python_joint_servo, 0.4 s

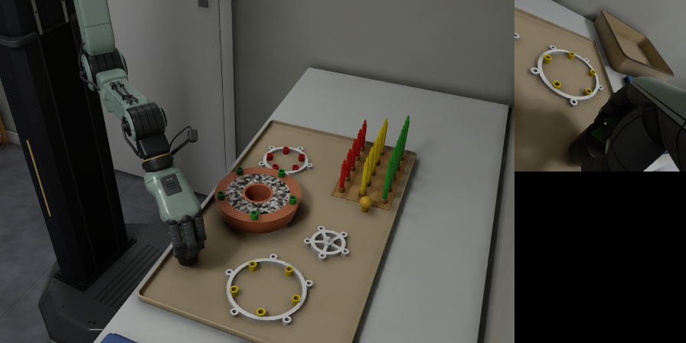R joints 34 -2 105 1 -66 -3, 496 -249 78, 0 0 -100, 86 -52 0, 49, tips 20 22 148, 27 90 150, 5 91 150, -16 85 145. Torso joints 746. Base. Camera 1044 -924 907, -39 70 -60, 87 49 0
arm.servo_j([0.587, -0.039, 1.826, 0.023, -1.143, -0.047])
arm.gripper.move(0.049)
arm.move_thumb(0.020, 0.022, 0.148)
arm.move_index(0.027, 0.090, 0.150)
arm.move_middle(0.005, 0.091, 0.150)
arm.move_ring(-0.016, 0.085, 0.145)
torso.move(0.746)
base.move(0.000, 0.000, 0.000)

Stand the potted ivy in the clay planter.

arm.servo_j([0.587, -0.018, 1.944, 0.022, -1.284, -0.043])
arm.gripper.move(0.034)
arm.move_thumb(0.020, 0.031, 0.147)
arm.move_index(0.027, 0.082, 0.149)
arm.move_middle(0.005, 0.087, 0.149)
arm.move_ring(-0.016, 0.084, 0.145)
